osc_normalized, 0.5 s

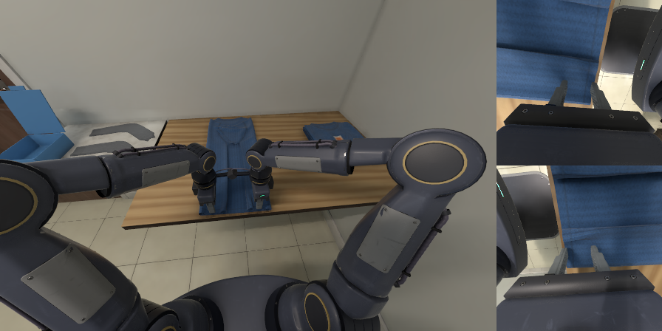R 390 -81 32, 0 0 -100, 100 0 0, 45. L 392 87 31, 0 0 -100, -100 0 0, 45. Base. Head -6 45. Camera 53 -9 556, 70 -7 -71, -11 -99 0

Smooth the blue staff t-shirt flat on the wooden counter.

[-0.003, 0.005, -0.079, 0.000, 0.000, 0.000, 0.19, -0.003, -0.003, -0.071, 0.000, 0.000, 0.000, 0.18, 0.000, 0.000, 0.000, 0.000, 0.000]
